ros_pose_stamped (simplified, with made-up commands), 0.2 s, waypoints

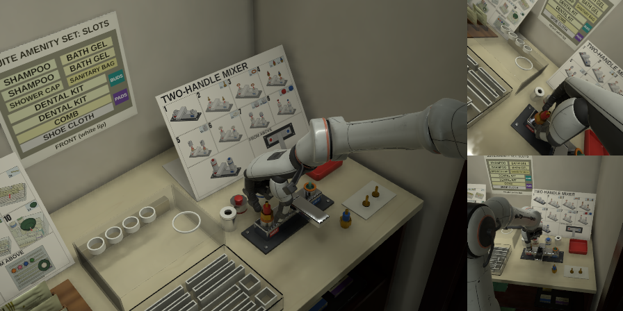R 613 24 84, -1 1 -100, 98 20 -1, 22, tips 21 36 177, 22 97 178, 9 62 105, -14 58 93, -30 56 84. Base. Camera -11 595 964, 61 -47 -64, -64 -76 -6
pose: {position: {x: 0.6132, y: 0.0245, z: 0.0842}, orientation: {x: -0.632, y: -0.775, z: 0.000, w: 0.009}}
gripper: {position: 0.0220}
thumb: {thumb_x: 0.0212, thumb_y: 0.0364, thumb_z: 0.1770}
index: {index_x: 0.0215, index_y: 0.0974, index_z: 0.1780}
middle: {middle_x: 0.0092, middle_y: 0.0619, middle_z: 0.1050}
ring: {ring_x: -0.0139, ring_y: 0.0576, ring_z: 0.0933}
little: {little_x: -0.0303, little_y: 0.0556, little_z: 0.0845}
base: {forward: 0.0000, left: 0.0000, turn_left: 0.000}

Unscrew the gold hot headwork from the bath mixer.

pose: {position: {x: 0.6138, y: 0.0254, z: 0.0844}, orientation: {x: -0.683, y: -0.730, z: 0.002, w: 0.005}}
gripper: {position: 0.0219}
thumb: {thumb_x: 0.0213, thumb_y: 0.0359, thumb_z: 0.1766}
index: {index_x: 0.0215, index_y: 0.0971, index_z: 0.1773}
middle: {middle_x: 0.0091, middle_y: 0.0622, middle_z: 0.1054}
ring: {ring_x: -0.0139, ring_y: 0.0576, ring_z: 0.0925}
little: {little_x: -0.0299, little_y: 0.0556, little_z: 0.0846}
